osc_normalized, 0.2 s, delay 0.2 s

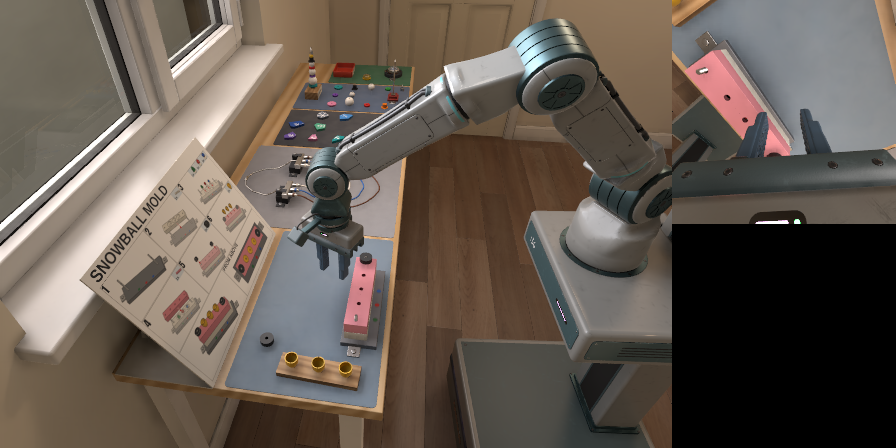R 613 88 97, 0 0 -100, 85 -53 0, 36. Base. Camera 557 713 740, 6 -76 -64, -100 -6 -3

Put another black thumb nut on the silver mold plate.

[0.130, 0.123, -0.002, 0.013, 0.007, 0.598, 0.29, 0.000, 0.000, 0.000]
